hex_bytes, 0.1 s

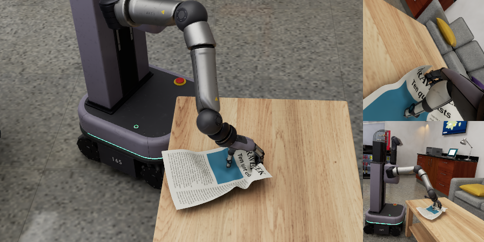R 120 1256 1215, 1 100 -6, 98 0 18, 72, tips 12 -4 105, 17 81 106, 3 80 105, -11 77 102. Camera 1699, -3 67 74, 100 5 0

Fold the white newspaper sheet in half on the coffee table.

7FE8027D08008008011CF80080080080080080080081280080181F7FF
